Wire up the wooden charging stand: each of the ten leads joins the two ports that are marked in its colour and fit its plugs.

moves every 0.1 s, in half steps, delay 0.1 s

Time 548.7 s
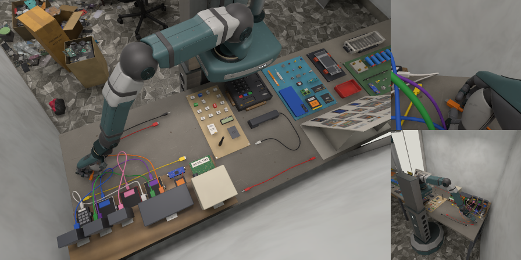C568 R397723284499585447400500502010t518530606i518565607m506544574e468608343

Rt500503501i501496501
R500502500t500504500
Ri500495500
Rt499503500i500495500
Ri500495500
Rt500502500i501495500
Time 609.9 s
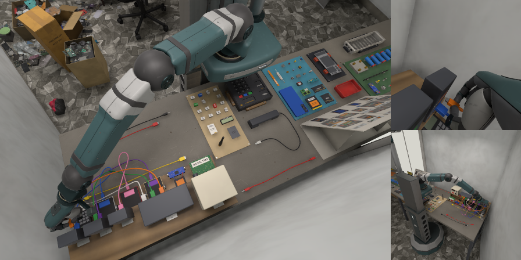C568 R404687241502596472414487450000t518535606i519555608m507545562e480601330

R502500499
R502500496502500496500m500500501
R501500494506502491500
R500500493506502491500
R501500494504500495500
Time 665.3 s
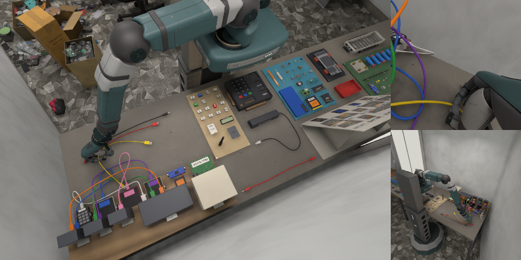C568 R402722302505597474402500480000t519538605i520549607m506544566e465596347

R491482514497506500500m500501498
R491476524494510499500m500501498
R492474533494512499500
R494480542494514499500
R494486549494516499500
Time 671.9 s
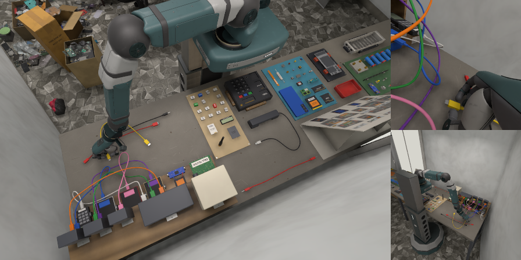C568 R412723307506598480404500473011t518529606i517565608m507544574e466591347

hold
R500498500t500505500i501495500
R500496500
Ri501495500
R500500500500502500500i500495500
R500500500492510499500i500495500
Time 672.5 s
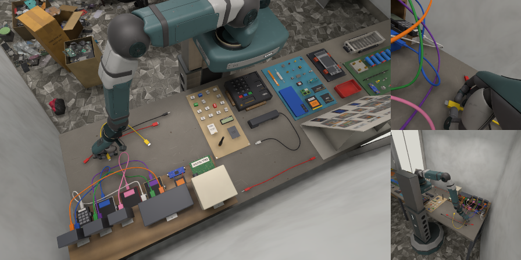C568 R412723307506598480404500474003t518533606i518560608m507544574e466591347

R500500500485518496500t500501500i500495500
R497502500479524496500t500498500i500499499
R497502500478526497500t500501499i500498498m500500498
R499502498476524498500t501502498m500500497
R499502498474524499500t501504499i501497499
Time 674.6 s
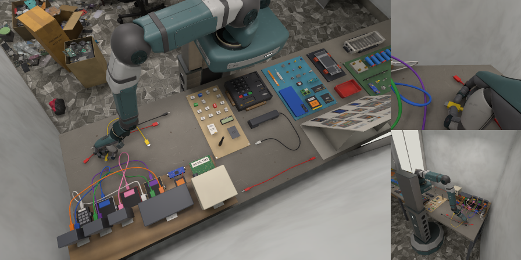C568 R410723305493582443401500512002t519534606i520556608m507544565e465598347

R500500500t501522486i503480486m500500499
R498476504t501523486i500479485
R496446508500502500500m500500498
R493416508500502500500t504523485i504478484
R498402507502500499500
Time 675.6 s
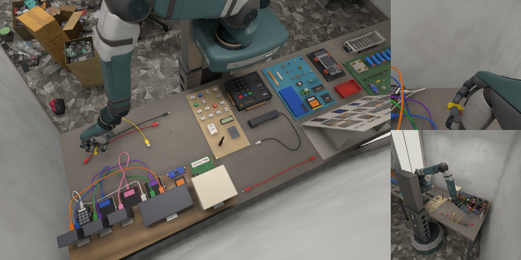C568 R414687300497584446400499504001t516535607i519557609m507545563e474564349

R556464418506478501500
R558474411506476501500
R557480410506476501500
R556492408506476501500
R555504406506478501500
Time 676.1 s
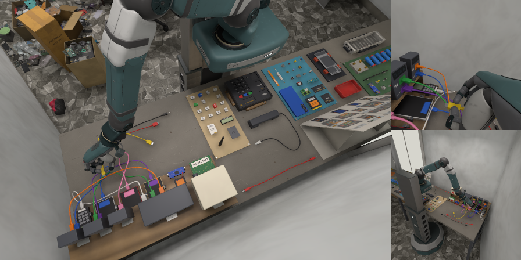C568 R429680277508587452402499482001t516535607i519557609m507545563e484559340

R550514407503480500500
R545520414503482500500
R535522426501484502500
R525520444500490500500
R513512468500494500500
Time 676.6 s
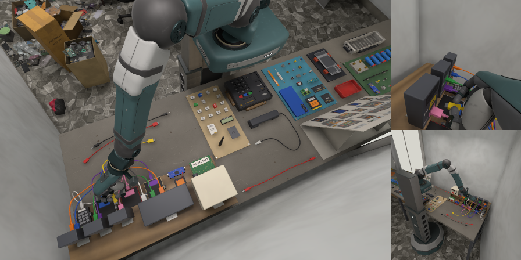C568 R439686257514588456406499467001t516535607i519557609m507545563e489567330

hold
R502498499
hold
hold
hold
R500502500493506498500
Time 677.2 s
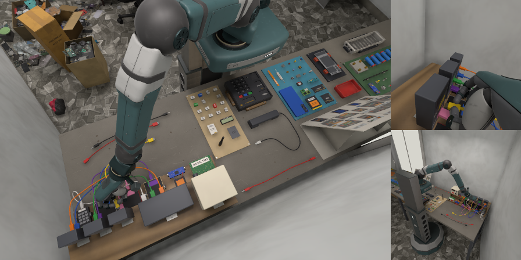C568 R440686255515588456406499466001t516535607i519557609m507545563e489568329

R500502497488510494500
R502502496488510494500
R502502496490508497500
R502500499494504499500
R500500500
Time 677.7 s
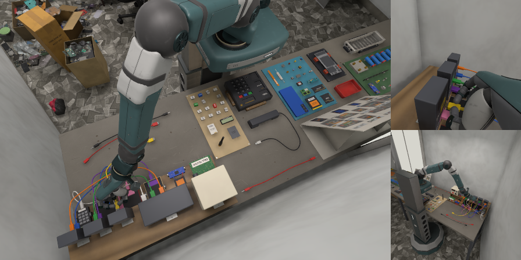C568 R440686254514584447404499473001t516535607i519557609m507545563e489569329

hold
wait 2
R502500499
R503500498t506523485i505478483
R502500496
R500500497500500500500
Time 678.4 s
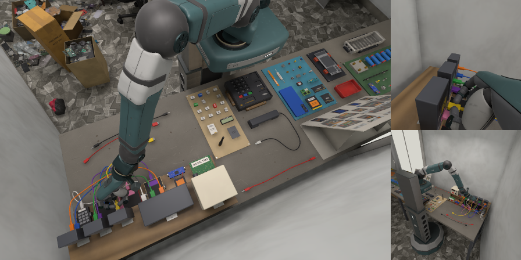C568 R441686253514584447404499473001t518534607i519556609m507545563e489570328

R502500499
hold
hold
R500500497
hold
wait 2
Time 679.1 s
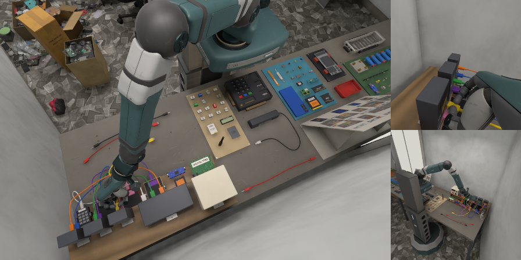C568 R441686254514583447404500473001t520534607i518556609m507545563e489570328

R502500499
hold
R503500500
hold
R502500499
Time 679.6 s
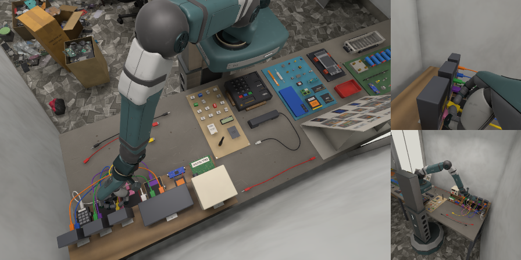C568 R441686254514583447404500473001t520534607i518556609m507545563e489569328

R502500499
Rt501523484i505479483
hold
hold
hold
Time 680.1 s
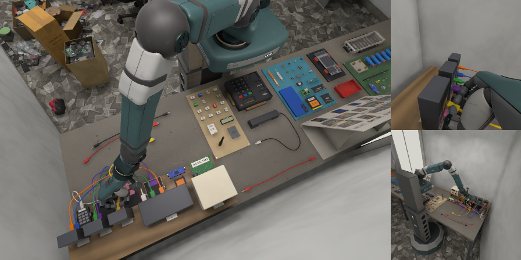C568 R441686254515583447404500473001t520534607i519556609m507545563e489569328

R500500497
R499500496
hold
R498500494
hold
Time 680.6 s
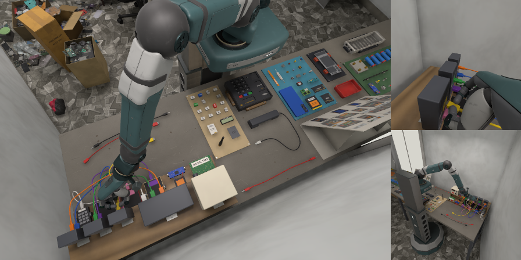C568 R441686254515583447404500473001t520534607i519556609m507545563e489569328

R497500492
hold
hold
hold
R499500496
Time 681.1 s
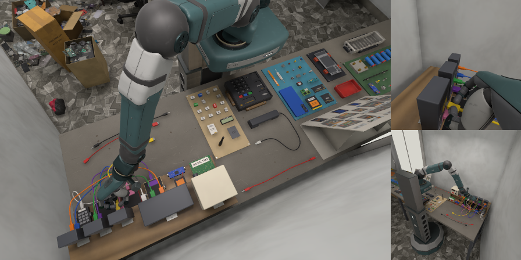C568 R441686254515583447404500473001t519534607i519556609m507545563e489570328

R500500497
hold
R500500497
hold
hold
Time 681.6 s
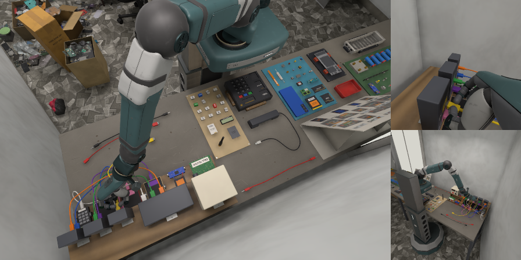C568 R441686254515583447404500473001t519534607i519556609m507545563e489569328

R502500496
hold
hold
R500500497
R500500500
hold
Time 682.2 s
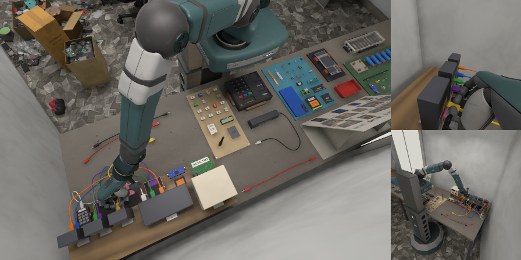C568 R441686254515583447404500473001t519534607i519556609m507545563e489569328

R498500501
hold
R500502500
hold
hold
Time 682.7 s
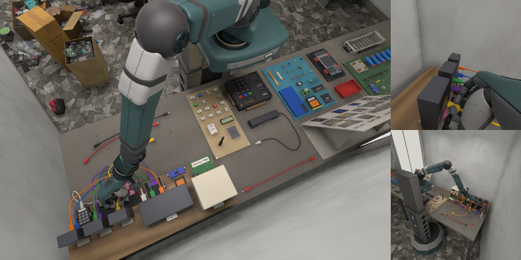C568 R441686254514583447404500473001t519534607i519556609m507545563e489569328

hold
R499500498
R498500497
hold
R496500495
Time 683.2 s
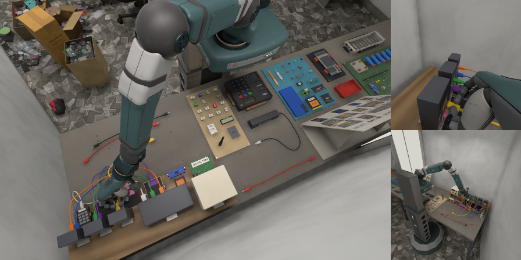C568 R441686254514583447404500473001t519534607i519556609m507545563e489570328

hold
hold
hold
R499500498
R498500501
R497502502
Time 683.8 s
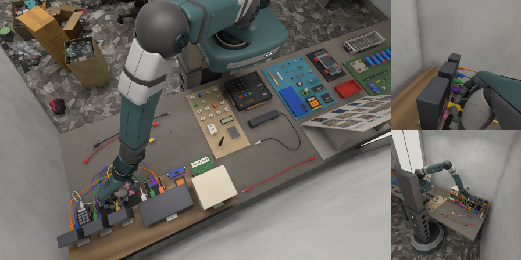C568 R441686253514583447404500473001t518534607i519556609m507545563e489570328

R498502504
hold
R501500502
R501498502
hold
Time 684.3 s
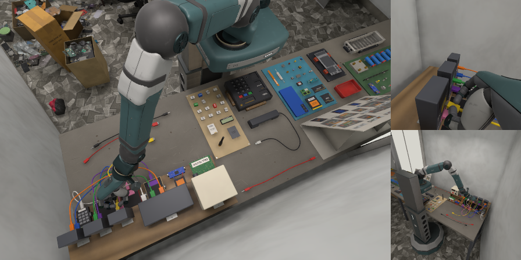C568 R441686254514584447404499473001t519534607i519556609m507545563e489569329

Rt501523484
hold
hold
R501500502
R503500500
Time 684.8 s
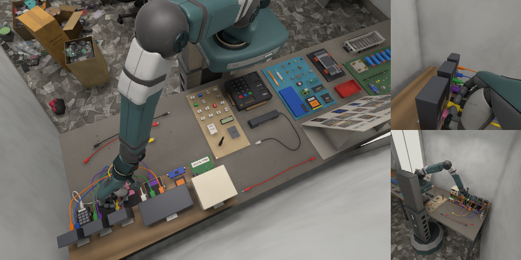C568 R441686254514584447404499473001t519534607i519556609m507545563e489569329

R503500500
hold
R502500499
hold
R500500497
R502500496
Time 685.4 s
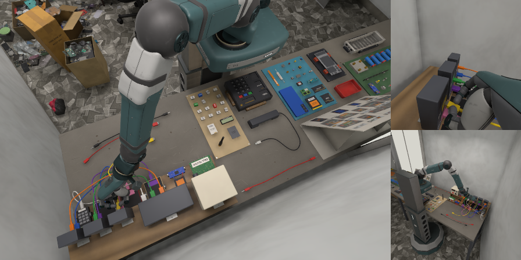C568 R441686254514583447404500473001t519534607i519556609m507545563e489569329

hold
hold
R503500498
hold
hold
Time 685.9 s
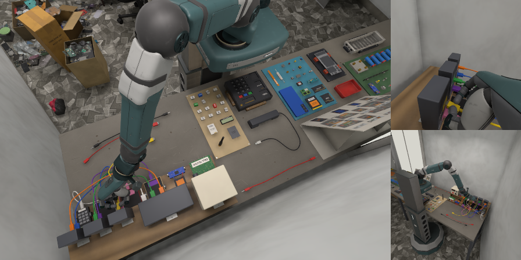C568 R441686254515583447404500473001t519534607i519556609m507545563e489569328

R503500498
Rt500523484
hold
hold
R500500497501498502500
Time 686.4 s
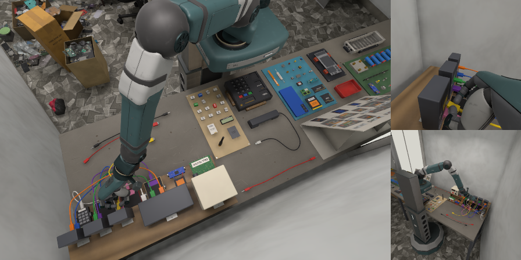C568 R442686254515583447404500473001t520534607i519556609m507545563e489569328

R500500497500498503500
R499500496498498504500
R499502496498498504500
hold
R499500496500498503500
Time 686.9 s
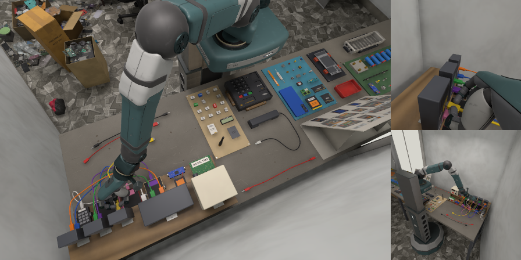C568 R441686253513583446404497472001t518534607i519556609m507545563e489570328

hold
hold
R500502497500500500500
hold
R500500497
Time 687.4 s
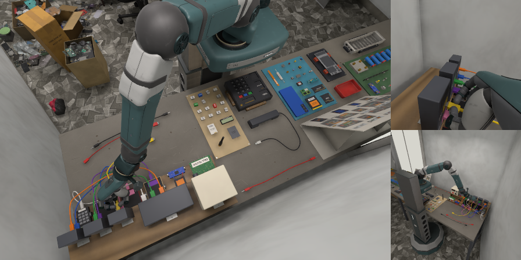C568 R441686253513583446404496472001t517534607i519556609m507545563e489570328

hold
hold
hold
R500498497500500497500
R500498497502502496500
R500498497
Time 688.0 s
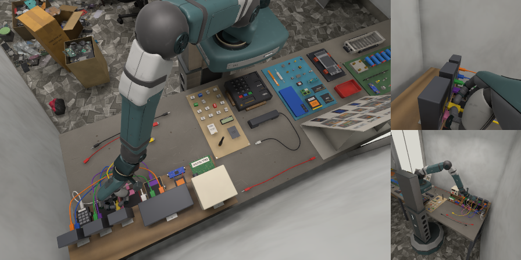C568 R441686253514583446404498472001t517534607i519556609m507545563e489570328

R500496497
R502496496502500499500
hold
R502498496
hold
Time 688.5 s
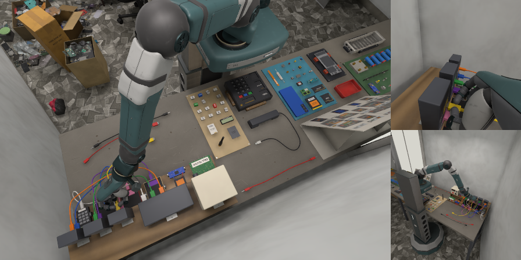C568 R441686253514584447404499472001t516534607i519556609m507545563e489569328

hold
R502498496
hold
R504498495
hold
R504500495
